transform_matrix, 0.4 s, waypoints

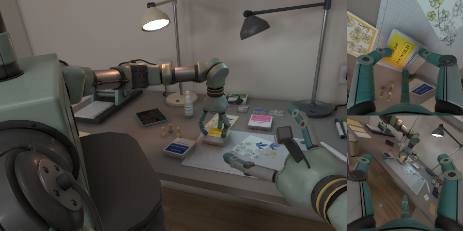R 428 -116 1024, 21 96 -18, 98 -22 -1, 142, tips 0 -82 147, 71 41 147, -71 41 147. L 584 367 793, -1 0 -100, 19 -98 0, 64, tips 0 41 147, 35 -20 147, -34 -19 148. Camera 128 -442 1309, 30 85 -43, 92 -37 -8
right matrix: 0.048 0.976 0.214 0.428 0.177 -0.219 0.959 -0.116 0.983 -0.008 -0.184 1.024; gripper: 0.142; thumb: 0.000 -0.082 0.147; index: 0.071 0.041 0.147; middle: -0.071 0.041 0.147
left matrix: 0.982 0.188 -0.005 0.584 0.188 -0.982 0.000 0.367 -0.005 -0.001 -1.000 0.793; gripper: 0.064; thumb: 0.000 0.041 0.147; index: 0.035 -0.020 0.147; middle: -0.034 -0.019 0.148

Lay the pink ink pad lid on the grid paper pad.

right matrix: 0.047 0.976 0.214 0.427 0.178 -0.219 0.959 -0.116 0.983 -0.007 -0.184 1.024
left matrix: 0.981 0.192 0.007 0.582 0.192 -0.981 0.013 0.368 0.009 -0.011 -1.000 0.819; thumb: 0.000 0.040 0.146; index: 0.035 -0.020 0.146; middle: -0.035 -0.020 0.147
